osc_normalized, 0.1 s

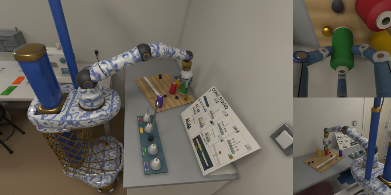R 730 198 970, 26 5 -96, 19 98 10, 39, tips 0 -27 146, 25 14 146, -24 13 146. Base. Camera 274 -671 1603, 13 74 -66, 99 -10 9

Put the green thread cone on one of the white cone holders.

[-0.048, -0.129, 0.034, -0.005, 0.025, 0.001, 0.67, 0.000, 0.000, 0.000, 0.000, 0.000, 0.000, 0.000, 0.000, 0.000, 0.000, 0.000, 0.000]
